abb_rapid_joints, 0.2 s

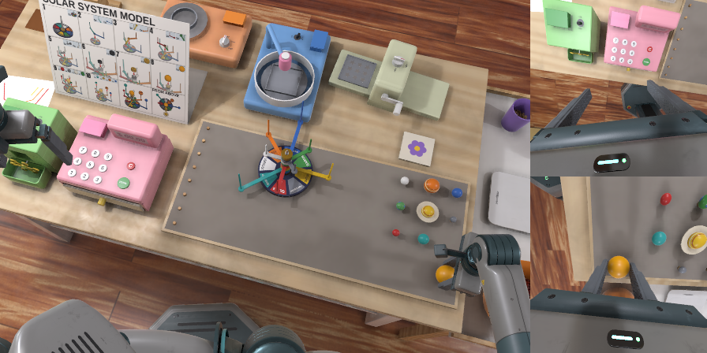R joints 106 116 -112 113 -99 85 -69, 257 -680 41, 0 0 -100, 92 -39 0, 48. L joints 107 50 -83 118 -71 102 -109, 493 246 305, 0 0 -100, 0 -100 0, 128. Torso joints 636. Base. Camera 83 -232 1177, 37 -1 -93, -4 -100 -1
T_ROB_R: MoveAbsJ [105.6,115.7,-112.4,112.5,-99.3,84.8,-68.8], vmax, fine, tool0;
T_ROB_R: g_MoveTo 47.7;
T_ROB_L: MoveAbsJ [106.8,49.9,-82.5,118.4,-70.5,102.4,-108.7], vmax, fine, tool0;
T_ROB_L: g_MoveTo 128.0;
Set_torso [635.7];
Set_base [0.0,0.0,0.0];

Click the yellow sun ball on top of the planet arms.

T_ROB_R: MoveAbsJ [106.6,115.0,-107.9,114.7,-97.3,90.2,-66.6], vmax, fine, tool0;
T_ROB_R: g_MoveTo 37.8;
Set_base [-0.1,0.0,0.0];
